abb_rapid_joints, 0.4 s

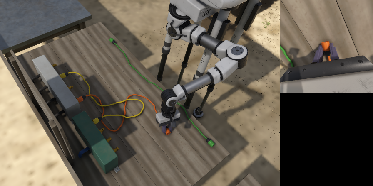R joints -99 103 105 116 100 71 -94, 574 353 16, 7 24 -97, 96 -27 0, 22. Torso joints 617. Base. Camera 1081 673 1133, -39 -43 -82, -79 60 6
MoveAbsJ [-98.8,102.6,105.0,116.4,100.1,71.3,-94.2], vmax, fine, tool0;
g_MoveTo 22.0;
Set_torso [616.7];
Set_base [0.0,0.0,0.0];

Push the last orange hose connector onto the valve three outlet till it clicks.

MoveAbsJ [-96.5,104.8,100.5,116.5,95.7,71.4,-81.9], vmax, fine, tool0;
g_MoveTo 0.0;
Set_base [0.2,0.0,0.0];
